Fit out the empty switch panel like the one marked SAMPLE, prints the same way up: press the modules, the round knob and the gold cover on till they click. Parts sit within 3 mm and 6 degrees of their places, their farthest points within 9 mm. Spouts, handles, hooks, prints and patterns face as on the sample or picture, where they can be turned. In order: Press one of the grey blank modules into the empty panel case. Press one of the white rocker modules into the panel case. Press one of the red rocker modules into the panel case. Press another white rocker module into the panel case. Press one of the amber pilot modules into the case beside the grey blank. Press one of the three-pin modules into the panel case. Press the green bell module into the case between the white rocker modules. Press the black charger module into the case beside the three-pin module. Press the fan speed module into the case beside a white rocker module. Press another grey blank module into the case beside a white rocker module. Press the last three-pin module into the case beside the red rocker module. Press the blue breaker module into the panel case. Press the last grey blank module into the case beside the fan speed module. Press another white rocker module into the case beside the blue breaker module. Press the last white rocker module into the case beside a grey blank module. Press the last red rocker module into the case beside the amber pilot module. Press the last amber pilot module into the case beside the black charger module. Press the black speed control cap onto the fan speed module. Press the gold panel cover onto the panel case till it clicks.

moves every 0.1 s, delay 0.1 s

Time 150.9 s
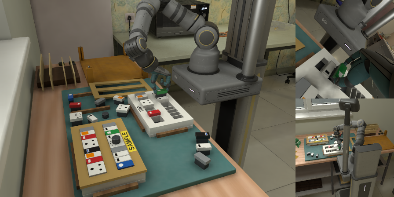C528 R517608476501600501594499535025t513514605i513564605m505538553e512530532

hold
R500503500
hold
hold
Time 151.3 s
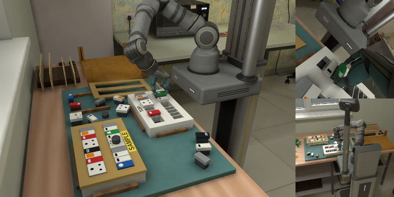C528 R517609476500600501594499535025t513514605i513564605m505538553e512530532

R500502501t502525493i503476493
R500504501t503534488i504467488
R500507501t503535488i504466487
R500509501
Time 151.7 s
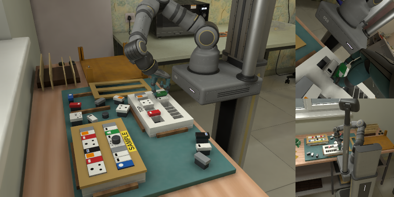C528 R516610476500600500594499535023t513515604i514564605m505538553e512530531

R500511500i503466487
R500513500
R500512500
R500514500
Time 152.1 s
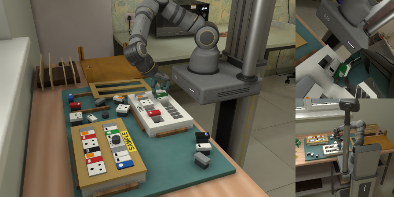C528 R517612476500600501594499535024t513515604i513563605m505538553e511531531

R500514500
R500513500
hold
hold
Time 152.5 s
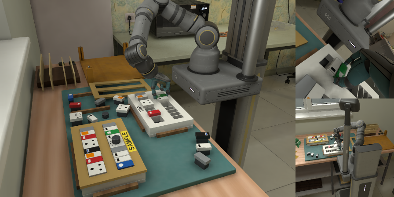C528 R517613476500600500594500535024t513514604i513563605m505538553e511532531

R500505500e497507501
R500501500e498505502
R500500500e498504502
Re499501500
hold
